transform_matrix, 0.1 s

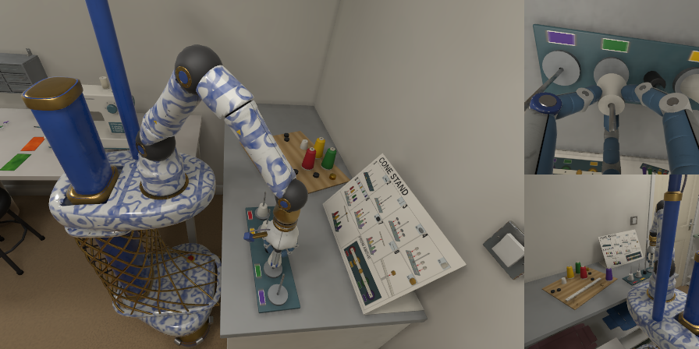R 416 -278 947, 0 1 -100, 34 94 1, 24, tips 0 -20 146, 18 10 146, -17 10 146. Base. Camera 274 -671 1603, 13 74 -66, 99 -10 9
matrix: -0.941 0.338 0.000 0.416 0.338 0.941 0.009 -0.278 0.003 0.009 -1.000 0.947; gripper: 0.024; thumb: 0.000 -0.020 0.146; index: 0.018 0.010 0.146; middle: -0.017 0.010 0.146
base: 0.000 0.000 0.000

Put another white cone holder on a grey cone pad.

matrix: -0.941 0.339 0.004 0.417 0.339 0.941 0.006 -0.279 -0.002 0.007 -1.000 0.918; gripper: 0.010; thumb: 0.000 -0.011 0.142; index: 0.006 0.003 0.141; middle: -0.006 0.002 0.140
